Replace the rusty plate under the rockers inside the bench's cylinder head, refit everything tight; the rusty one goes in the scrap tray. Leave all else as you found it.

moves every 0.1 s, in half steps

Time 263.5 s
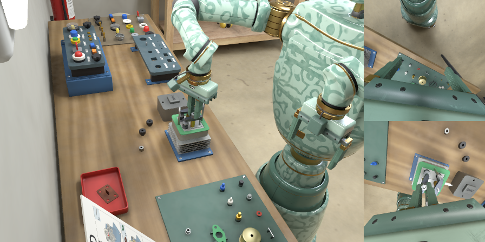C540 R518649435501600500430501571013e508594506 L589638389500600500560500420110e640566340

R498500497501612504500
R498500497501602504500
R498500497499590503500
R498500497499578503500
R498500497499570503500
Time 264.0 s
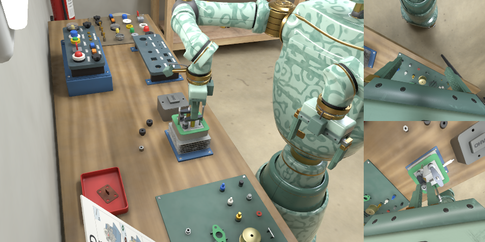C540 R518649434501600500506500600013e508599506 L589638389500600500560500420110e640566340

R498500497499564503500
R498500497499558503500
R499500498499550503500
R497500499499542503500
R497500499501526502500
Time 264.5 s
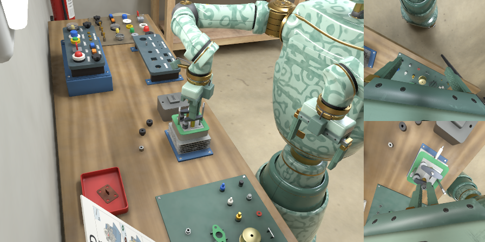C540 R518649434500600500548500588013e508601506 L589638389500600500560500420110e640566340

R499500498501512502500
hold
hold
R499500498498502501511
hold
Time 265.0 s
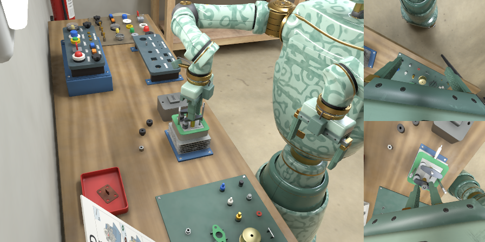C540 R517649434500600500551500586024e508602506 L589638389500600500560500420110e640566340

R500500500500500500500
hold
R500494500
R500480500
R498462501500498500500
R490444499500486500500
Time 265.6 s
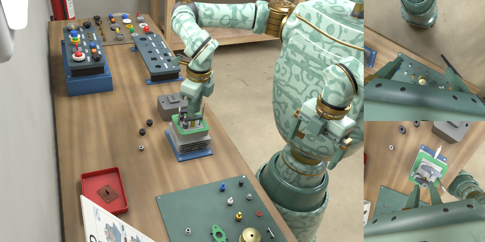C540 R517646434500600500550500586024e508599505 L589638389500600500560500420110e640566340

R473438496500474500508
R440456492500458500500
R406484488500448500500
R389500487500444500500
R390508486500442500500
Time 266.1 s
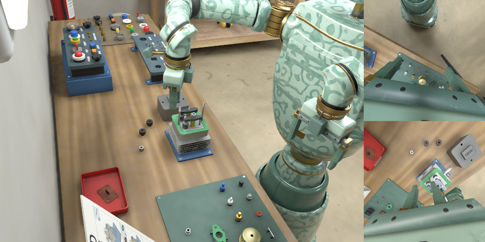C540 R499637432500600500515500599032e508591503 L589638389500600500560500420110e640566340

R399528485500442500500
R414554485500442500500
R437584489499442503500
R458602492499442503500
R478608495498442501500
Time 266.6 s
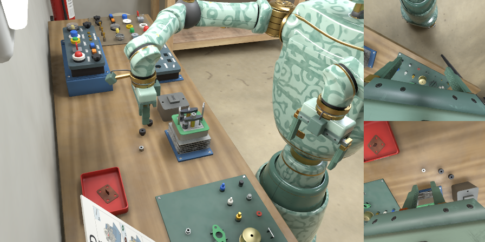C540 R480653428500600500464500593032e509596495 L589638389500600500560500420110e640566340

R491604497498442501500
R499582498498450501500
R501556502500462500500
R501532502500478500500
R503518501
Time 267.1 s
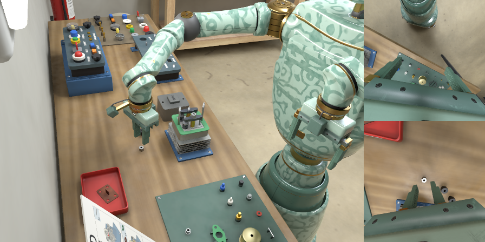C540 R478672428500600500431500572032e509605492 L589638389500600500560500420110e640566340

R502506499
hold
hold
hold
R500516500500498500496
R500532500
